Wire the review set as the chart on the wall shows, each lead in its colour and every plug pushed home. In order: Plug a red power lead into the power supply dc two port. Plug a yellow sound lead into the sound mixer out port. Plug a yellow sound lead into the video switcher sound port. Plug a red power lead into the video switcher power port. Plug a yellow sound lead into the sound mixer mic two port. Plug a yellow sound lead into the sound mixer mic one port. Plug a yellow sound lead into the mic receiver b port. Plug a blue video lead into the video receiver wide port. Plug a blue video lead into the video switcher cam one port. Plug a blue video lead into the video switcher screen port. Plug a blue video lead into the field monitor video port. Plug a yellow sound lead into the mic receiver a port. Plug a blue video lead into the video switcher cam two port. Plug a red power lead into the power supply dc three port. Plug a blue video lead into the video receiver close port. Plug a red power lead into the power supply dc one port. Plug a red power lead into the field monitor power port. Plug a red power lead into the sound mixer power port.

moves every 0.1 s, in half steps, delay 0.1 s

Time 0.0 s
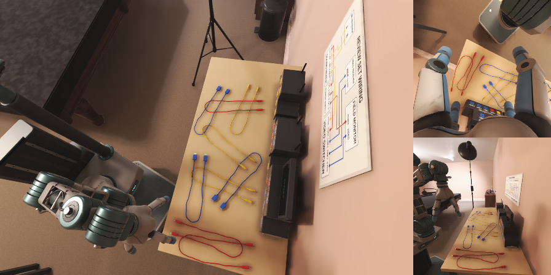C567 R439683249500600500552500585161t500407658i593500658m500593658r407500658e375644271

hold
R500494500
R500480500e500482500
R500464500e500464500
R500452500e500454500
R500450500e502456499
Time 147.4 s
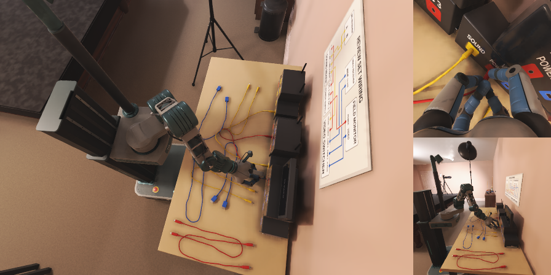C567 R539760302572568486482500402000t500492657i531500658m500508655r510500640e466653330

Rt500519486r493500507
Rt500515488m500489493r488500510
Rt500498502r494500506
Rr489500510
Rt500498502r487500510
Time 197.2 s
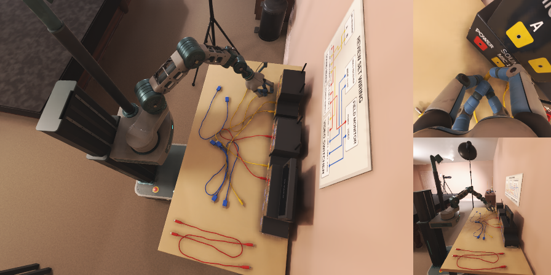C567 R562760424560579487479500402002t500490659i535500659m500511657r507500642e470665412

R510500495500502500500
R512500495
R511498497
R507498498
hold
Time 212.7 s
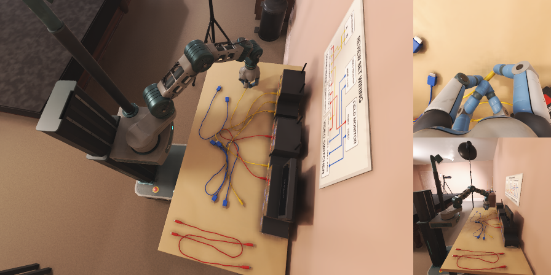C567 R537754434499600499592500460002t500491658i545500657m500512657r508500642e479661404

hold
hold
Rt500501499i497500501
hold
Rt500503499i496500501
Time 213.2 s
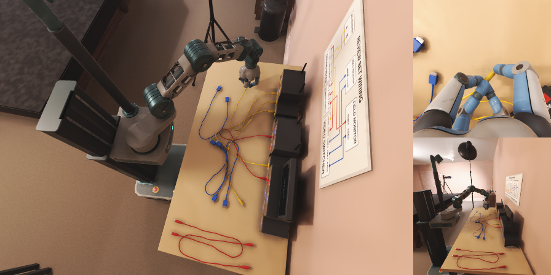C567 R537754434499600498592500460003t500490657i544500658m500512657r508500642e479661404

Rt500505498i495500500
Rt500508497i495500500
Rt500509496i495500500
hold
hold
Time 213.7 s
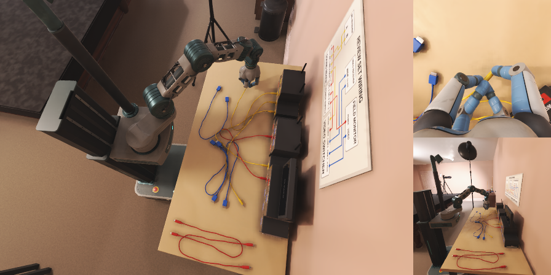C567 R537754434499600498592500460002t500491658i539500658m500512657r508500642e479661404

hold
R503492497499508496500
R507484492498516491500
R510476486498530485500
R516472482500542479500
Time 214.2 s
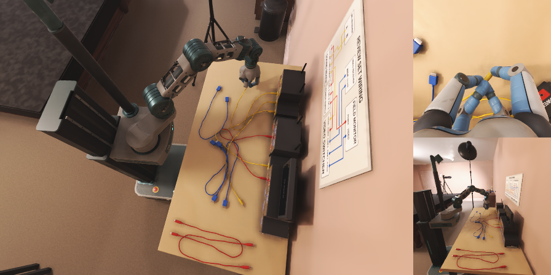C567 R538752433503600498588496453002t500491658i538500658m500512657r508500642e477658404

R521470479502552473500e458474507
R524470476503558468500
R524472474506562466500
R527474472510562465500
R527472472513562462500
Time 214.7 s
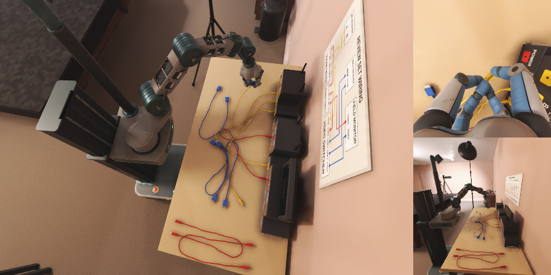C567 R545745427527596494550480416002t500491658i538500658m500512657r508500642e467652405

R524470474515560463500
R524470476519558462500
R526472474523554463500
R528482477522546467500
R529496479518536474500
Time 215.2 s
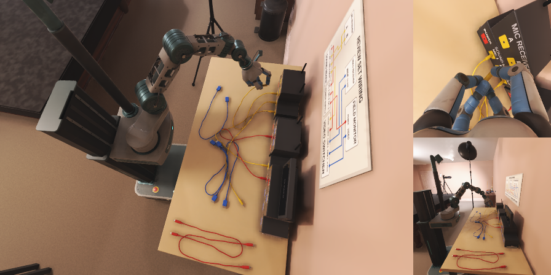C567 R553737420553584489495490401002t500491658i538500658m500512657r508500642e460649405

R528514483513524483500
R526520489508514488500
R519520493
R513516498
R507510498
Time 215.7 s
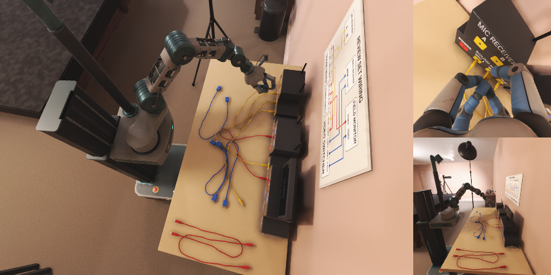C567 R559741416560579486478500402002t500491658i538500658m500512657r508500642e463652406

R502504499
hold
hold
Rt500501498i493500499
Rt500502498
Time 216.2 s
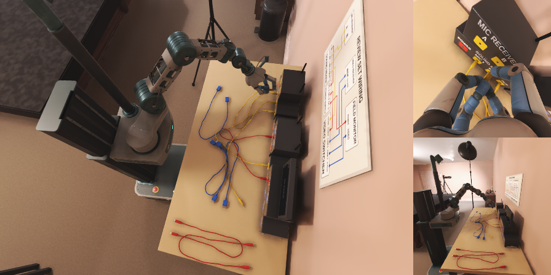C567 R560742416560579487479500402002t500491658i537500658m500512657r508500642e463653406

Rt500504497i493500499
Rt500507496i493500498
Rt500509495i493500498
Rt500511495i493500498
hold
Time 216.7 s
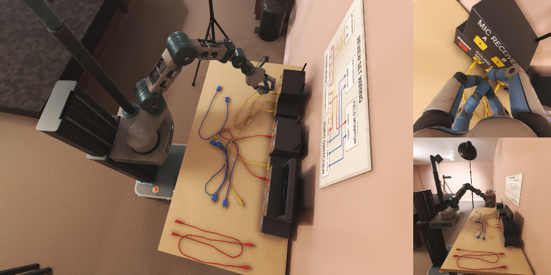C567 R560742416560579487479500402002t500491657i527500656m500511657r508500642e463653406

hold
hold
hold
hold
hold
R495500511
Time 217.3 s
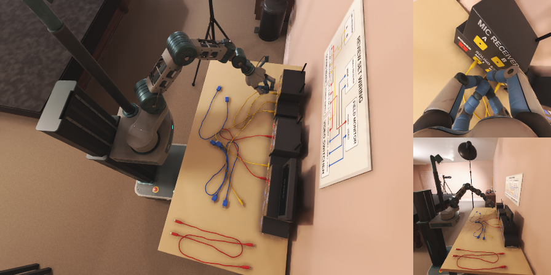C567 R560742416560579487479500402002t500491657i525500656m500512657r508500642e463653406

R491500522
R486498540
R484500547
R483500543
R489500530
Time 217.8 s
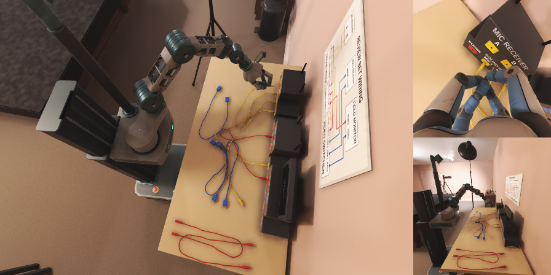C567 R556742426560579487479500402002t500491657i525500656m500512657r508500642e461654411

R496498513
R499500504
hold
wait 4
R503498490
R507496477502498501500
